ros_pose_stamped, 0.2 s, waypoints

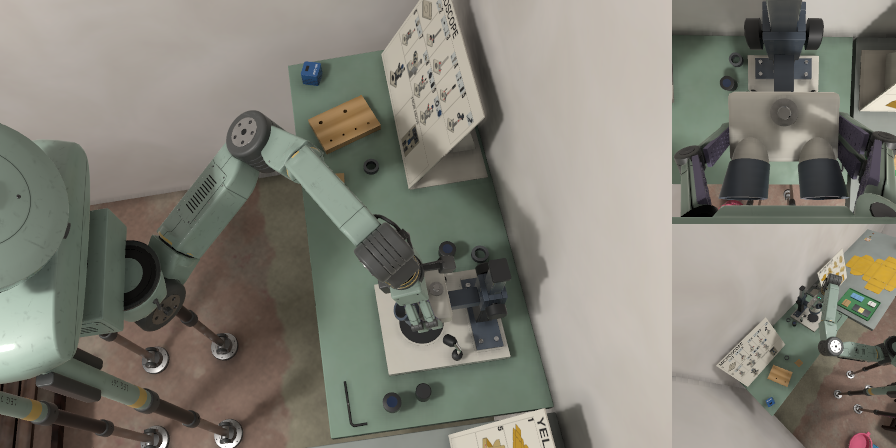R 746 -76 218, 28 0 -96, 1 -100 1, 112. Base. Camera 647 -413 1295, -4 43 -90, 99 -12 -10
pose: {position: {x: 0.7459, y: -0.0761, z: 0.2176}, orientation: {x: 0.990, y: 0.004, z: 0.140, w: 0.002}}
gripper: {position: 0.1115}
base: {forward: 0.0000, left: 0.0000, turn_left: 0.000}

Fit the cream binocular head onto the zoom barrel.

pose: {position: {x: 0.7483, y: -0.0762, z: 0.1968}, orientation: {x: 0.991, y: 0.004, z: 0.137, w: 0.002}}
gripper: {position: 0.0987}
base: {forward: 0.0000, left: -0.0001, turn_left: 0.000}
